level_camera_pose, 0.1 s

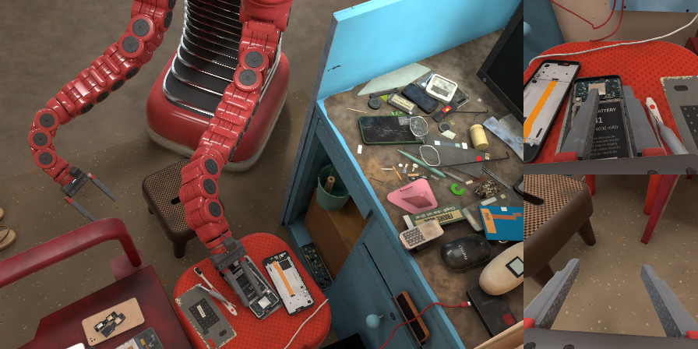R -358 1530 791, 70 60 -39, -53 6 -85, 80. L 92 1277 436, 54 47 -70, -78 -4 -62, 30. Camera 1534, 8 85 52, 100 -9 0
R410882448570560461447506415080 L523819359554547430422496438030

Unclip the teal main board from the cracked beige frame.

L523820359
